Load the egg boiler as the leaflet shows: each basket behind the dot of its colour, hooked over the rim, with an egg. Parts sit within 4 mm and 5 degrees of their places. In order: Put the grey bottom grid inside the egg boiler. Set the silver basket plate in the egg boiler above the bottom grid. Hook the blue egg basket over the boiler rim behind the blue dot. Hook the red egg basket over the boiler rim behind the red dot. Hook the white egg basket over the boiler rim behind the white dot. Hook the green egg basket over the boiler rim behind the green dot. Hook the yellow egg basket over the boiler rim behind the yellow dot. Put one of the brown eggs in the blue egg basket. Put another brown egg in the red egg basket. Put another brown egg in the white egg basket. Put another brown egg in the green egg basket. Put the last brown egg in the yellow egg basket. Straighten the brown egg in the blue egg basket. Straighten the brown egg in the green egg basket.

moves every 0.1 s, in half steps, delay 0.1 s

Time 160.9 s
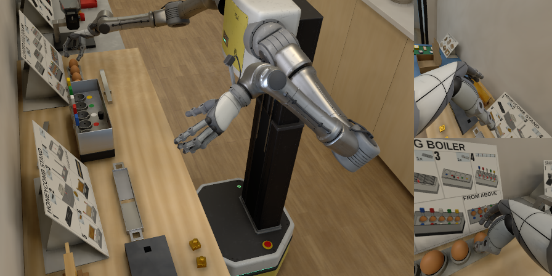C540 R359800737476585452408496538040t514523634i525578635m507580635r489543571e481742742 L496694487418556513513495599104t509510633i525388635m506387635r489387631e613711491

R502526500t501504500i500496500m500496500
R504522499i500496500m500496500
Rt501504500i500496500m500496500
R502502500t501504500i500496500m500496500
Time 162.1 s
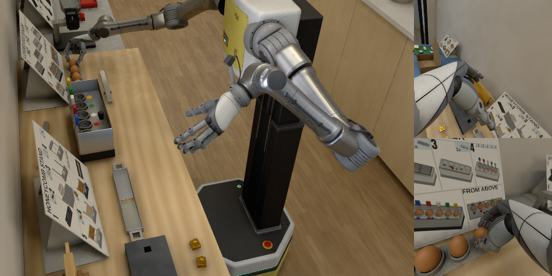C540 R359804736476585452408496539029t515528634i525571635m507576636r489543568e480743741 L496694487418556513513495599104t509510633i525388635m506387635r489387631e613711491

R500496502t500508498i500495499m500495498r500500497
R500492502t501509498m500494498r500500497
R502480500t501510498r500501497
R502464500t501510498r500501497
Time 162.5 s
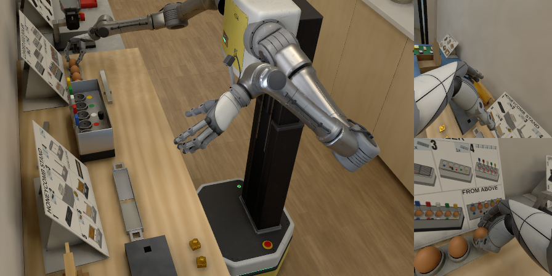C540 R359803737476585452408496539029t515528634i526570635m507576635r489544564e481743741 L496694487418556513513495599104t509510633i525388635m506387635r489387631e613711491

R502432500500502500500t501510498i499496499r500501497
R504402499t501511498i499495499r500501498
R506378491500502500500t501512497m499493498
R509374476500504500500t501513497i499494498r500502499
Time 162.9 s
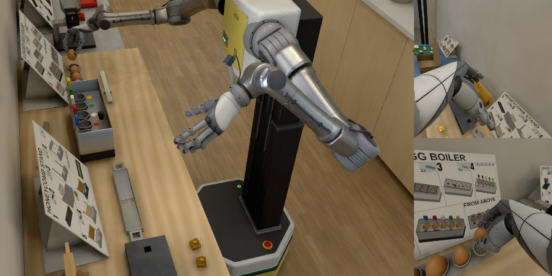C540 R360782736475585453409495540028t515528634i526570635m507576635r489545561e484740747 L496694487418556513513495599104t509510633i525388635m506387635r489387631e613711491

R519384449500508500500t501513497
R527406421500510498500t501512497e514502507
R537436397502510498500t501513497
R542462382502508500500t501513497i499495499
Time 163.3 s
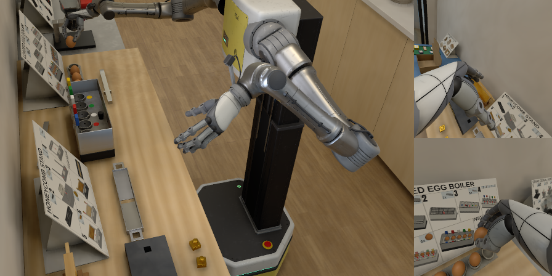C540 R364766722472585456412495546028t515528634i526569635m506575635r489547560e487740749 L496694487418556513513495599104t509510633i525388635m506387635r489387631e613711491

R544486373500508500500t501513497
R544496371500508498500t501512497m500493498
R544500371500508498500t500512497
R544500371500506498500t500512497
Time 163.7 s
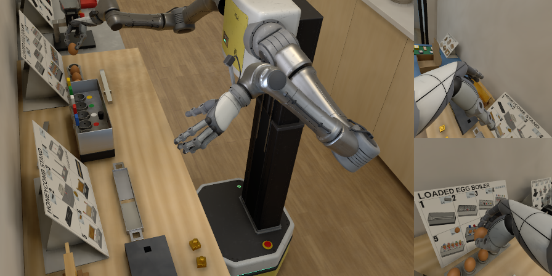C540 R373764697470586459415495552028t515528634i525570635m506575635r489547560e488751738 L496694486418556513513495599104t509510633i525388635m506387635r489387631e613711491

R546500369500506498500t500512497e486542429
R546500369500508498500t500512497e483538426
R544500371500508498500t500512497e482536418
R544502371500506498500t500512497e480534410
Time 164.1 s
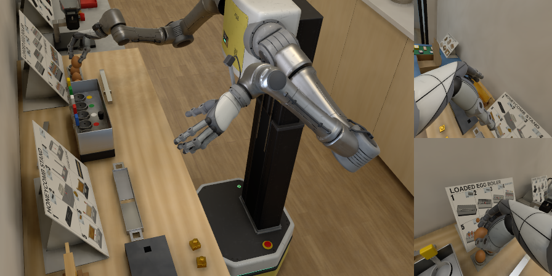C540 R382764671467586461418495557028t515528634i525570635m507575635r489547560e485759723 L496694486418556513512495599104t509510633i525388635m506387635r489387631e613711491

R544500369500506500500t500512497e480530406
R544502371502508498500t500512497e481526402
R544500373502508498500t500512497e482520398
R544500373500508498500t500512497e483516395
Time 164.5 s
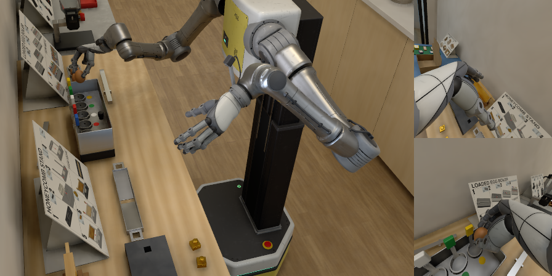C540 R392764641465587464422495563028t515528634i525570635m507575635r489547560e482765703 L496694486418556513512495599104t509510633i525388635m506387635r489387631e613710491

R544500373500506498500t500512497e487512394
R545498375500506498500t500512497e489506392
R545498375502508500500t500512497e493498391
R545498375502508500500t500512497e496494389
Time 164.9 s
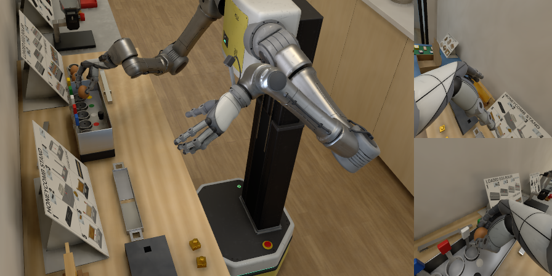C540 R400764615464587467426495567028t515528634i525570635m507575635r489547560e480766682 L496694486418556513512495599104t509510633i525388635m506387635r489387631e613710491

R543502375500506498500t500512497e501490390
R540510382500506498500t499512497e505488399
R526536405t499512497e510490427
R510562435500502500500t499512497e514496457
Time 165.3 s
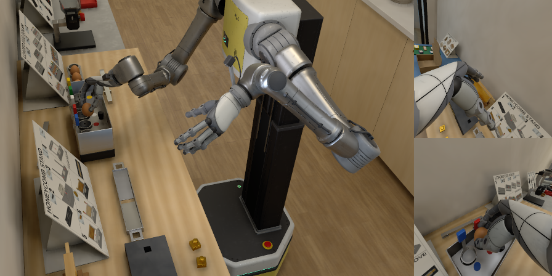C540 R407768594463587468429495570028t515528634i525569635m507575635r489547560e481764662 L496694486418556513512495599104t509510633i525388635m506387635r489387631e613710491

R498564468t499512497e513502483
R495544493t499512497e507504496
R496524503t499512497e503502504
Rt499512497
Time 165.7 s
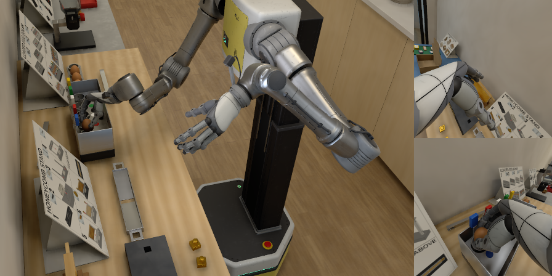C540 R406778590463587469429495570028t515528634i525569635m507575635r489547560e483765660 L496694486418556513513495599104t509510633i525388635m506387635r489387631e613710491

R501502504t499512497
Rt499512497
Rt499512497
Rt499512497
Rt499512497
Rt499512497
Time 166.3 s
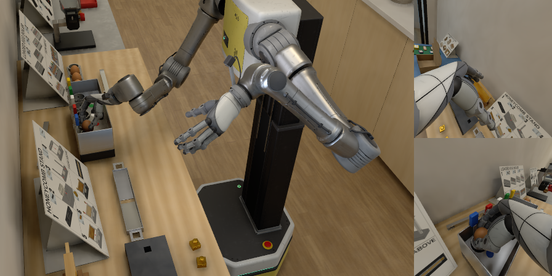C540 R406778590463587468429495570028t515528634i525569635m507575635r489547560e483765660 L496694486418556513513495599104t509510633i525388635m506387635r489387631e613710491

Rt499512497
R501498506t498512497
Rt498512497
Rt498512497
Rt498512497
Rt498512497
R500502502t498512497
